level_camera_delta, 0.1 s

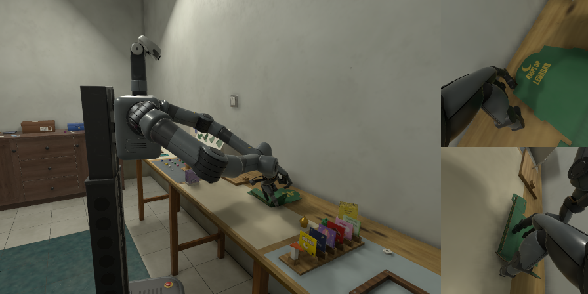R 248 491 1117, 39 92 -3, -14 9 99, 53, tips 17 -1 124, 28 93 126, 6 45 63, -13 42 57. L 321 503 1305, -5 100 1, -100 -5 -1, 24, tips 17 -19 107, 27 -77 110, 6 -44 75, -13 -40 67. Base. Camera 518, 0 21 98, 100 -2 0

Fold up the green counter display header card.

R501512499496501500485t500507501i500496501m500500500r500499501 L497478497500501500497t500501500i499507498m500500500r500500500 B500500500
